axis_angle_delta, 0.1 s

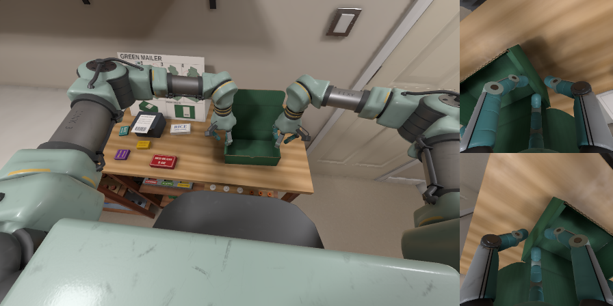R 517 -162 941, 0 1 -100, -6 100 1, 33, tips 0 -24 146, 21 12 147, -21 12 147. L 504 78 944, 0 0 -100, -5 100 0, 32, tips 0 24 147, 21 -12 147, -20 -12 147. Base. Head 6 56. Camera 93 9 1458, 55 6 -83, 11 -99 0

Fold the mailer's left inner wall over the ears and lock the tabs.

right position: -0.2 -0.2 -1.5; rotation: -0.93 0.35 0.12 0.7; gripper: 4.2; thumb: 0.0 0.0 0.1; index: 0.5 0.5 0.4; middle: -0.4 0.5 0.3
left position: 0.0 0.0 -1.7; rotation: 0.93 0.37 -0.02 0.2; gripper: 3.2; thumb: 0.0 0.0 0.0; index: 0.1 0.0 0.0; middle: 0.0 0.0 0.0
base: 0.0 0.0 0.0
